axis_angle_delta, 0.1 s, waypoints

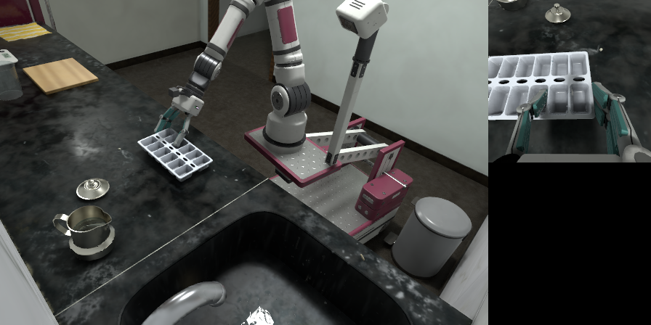R 790 -66 37, 64 13 -76, 18 -98 -2, 74. Camera 1136 762 659, -48 -61 -63, -82 57 7

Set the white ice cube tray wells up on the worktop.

position: 0.0 0.0 -0.8; rotation: -0.91 -0.07 0.40 1.4; gripper: 6.5
